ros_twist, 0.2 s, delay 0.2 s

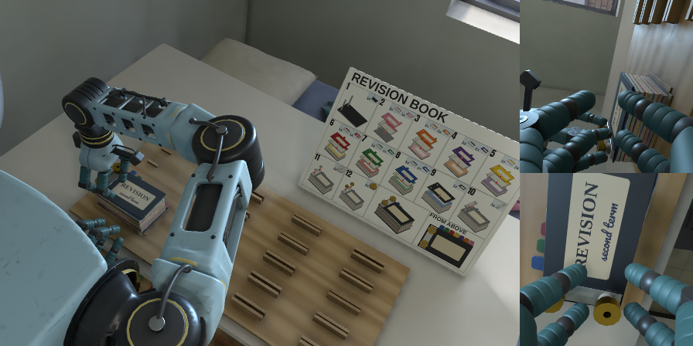R 370 132 91, 0 0 -100, -99 -15 0, 29, tips 19 -23 131, 19 22 131, -19 23 131, -19 -23 131. L 266 45 105, 99 -7 -10, -11 -17 -98, 17, tips 19 17 131, 19 -16 131, -19 -16 131, -19 16 131. Base. Camera -67 -373 897, 60 24 -77, 47 -88 9

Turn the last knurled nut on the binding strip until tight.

right_twist: {linear: {x: 0.000, y: 0.000, z: 0.000}, angular: {x: 0.00, y: 0.00, z: 0.00}}
right_gripper: {position: 0.029}
right_thumb: {thumb_x: 0.000, thumb_y: 0.000, thumb_z: 0.000}
right_index: {index_x: 0.000, index_y: 0.000, index_z: 0.000}
right_middle: {middle_x: 0.000, middle_y: 0.000, middle_z: 0.000}
right_ring: {ring_x: 0.000, ring_y: 0.000, ring_z: 0.000}
left_twist: {linear: {x: 0.000, y: 0.000, z: 0.000}, angular: {x: 0.00, y: 0.00, z: 0.00}}
left_gripper: {position: 0.017}
left_thumb: {thumb_x: 0.000, thumb_y: 0.000, thumb_z: 0.000}
left_index: {index_x: 0.000, index_y: 0.000, index_z: 0.000}
left_middle: {middle_x: 0.000, middle_y: 0.000, middle_z: 0.000}
left_ring: {ring_x: 0.000, ring_y: 0.000, ring_z: 0.000}
cmd_vel: {linear: {x: 0.000, y: 0.000}, angular: {z: 0.00}}
